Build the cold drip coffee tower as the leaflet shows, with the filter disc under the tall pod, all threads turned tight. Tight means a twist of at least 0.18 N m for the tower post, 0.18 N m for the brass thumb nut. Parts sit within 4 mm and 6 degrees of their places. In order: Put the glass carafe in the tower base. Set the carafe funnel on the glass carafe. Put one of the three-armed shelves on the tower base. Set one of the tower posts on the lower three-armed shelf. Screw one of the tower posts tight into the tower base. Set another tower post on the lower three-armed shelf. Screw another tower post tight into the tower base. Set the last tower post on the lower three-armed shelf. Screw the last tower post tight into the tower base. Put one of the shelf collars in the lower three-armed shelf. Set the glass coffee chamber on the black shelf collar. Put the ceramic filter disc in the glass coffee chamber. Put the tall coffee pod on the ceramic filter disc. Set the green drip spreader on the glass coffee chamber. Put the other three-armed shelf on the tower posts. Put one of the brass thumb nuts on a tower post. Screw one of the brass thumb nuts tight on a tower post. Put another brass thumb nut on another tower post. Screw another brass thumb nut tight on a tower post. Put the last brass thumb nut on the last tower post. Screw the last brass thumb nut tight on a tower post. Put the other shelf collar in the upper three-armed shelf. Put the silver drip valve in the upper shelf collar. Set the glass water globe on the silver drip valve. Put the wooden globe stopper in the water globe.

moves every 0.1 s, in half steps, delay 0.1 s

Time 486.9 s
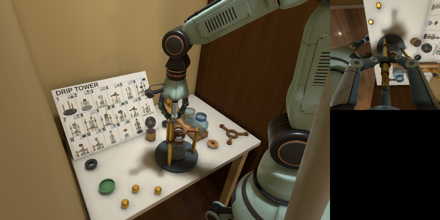C534 R512598386500600500510500599020t500483646i515509646m484510646e585496359

R500500500500610500500
R500500500500612500500
R501500498500610500500
R501500498500610500500
R501500498500610500500
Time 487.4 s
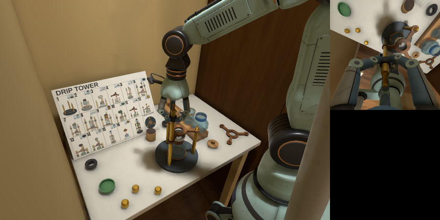C534 R512598386500600500591501541020t500483646i516508646m485510646e585496359

R501500498500602500500
R501500498500562500500
R501500498500522500500t500512494i483492491m514489491
hold
hold
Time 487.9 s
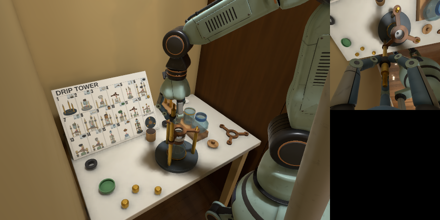C534 R513598386499600500598501482020t500482646i516508646m485510646e585496359

R500502500500494500500t500509496i487494494m510492494
R500500500500488500500t500503498i495498498m504497498
R500500497500476500500t500499500i501500500m499501500
R500500497500460500500t500497500i503501500m498502500
R500498497500430500500t500496500i503501500m497502500
